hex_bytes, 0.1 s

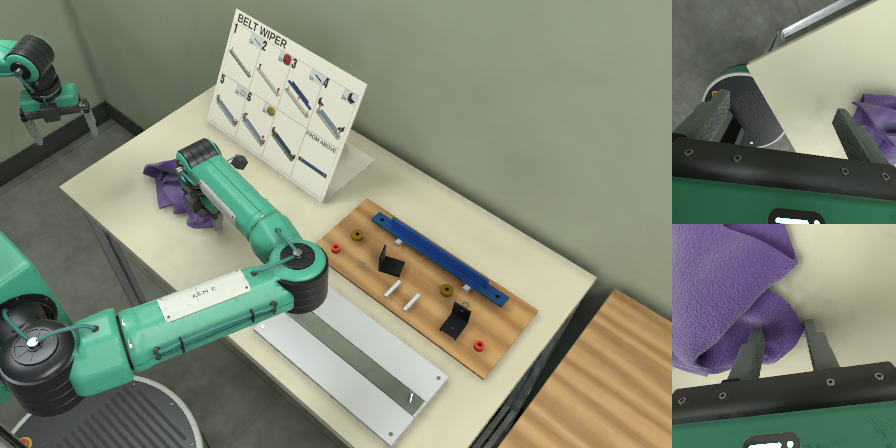R -302 1123 904, -7 99 8, 72 11 -68, 43. L -621 987 1041, -1 100 0, 97 0 22, 110. Base. Camera 1131, -1 79 62, 100 1 0

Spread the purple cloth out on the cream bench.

7FB7E17FE8098007F3AE6800800800800800800000800800800
